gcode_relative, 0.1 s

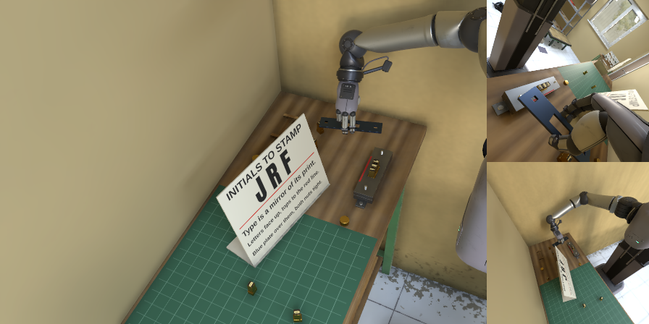R 438 -336 105, 1 0 -100, -18 98 -1, 29, tips 13 13 104, 21 54 106, 5 56 104, -8 36 48. Base. Camera 136 542 1023, 40 -54 -74, -87 -47 -13

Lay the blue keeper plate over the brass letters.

G91 G1 X-10.9 Y6.4 Z-0.6 A0.1 B0.0 C8.6 S14.0
